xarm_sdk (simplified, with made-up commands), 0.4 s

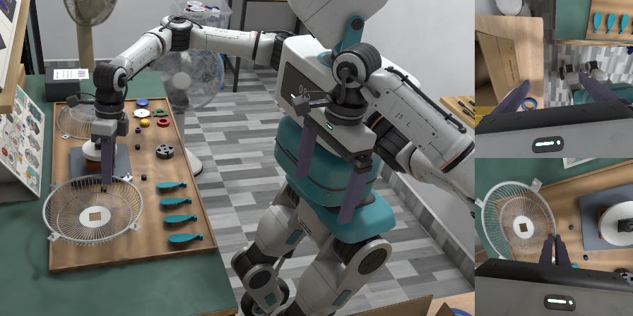R 578 -165 87, 12 19 -98, -49 -84 -22, 7. L 281 279 307, 0 0 -100, 0 -100 0, 128. Base. Camera 788 803 865, -42 -70 -58, -89 45 10
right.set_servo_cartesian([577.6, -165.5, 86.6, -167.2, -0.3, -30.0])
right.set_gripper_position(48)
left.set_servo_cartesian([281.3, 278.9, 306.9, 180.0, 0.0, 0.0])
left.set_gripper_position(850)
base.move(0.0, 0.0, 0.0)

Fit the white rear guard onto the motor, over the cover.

right.set_servo_cartesian([559.9, -228.0, 151.4, -167.0, -0.2, -30.0])
right.set_gripper_position(2)
left.set_servo_cartesian([281.2, 278.5, 307.0, 180.0, 0.0, 0.0])
base.move(-0.1, 0.0, 0.0)
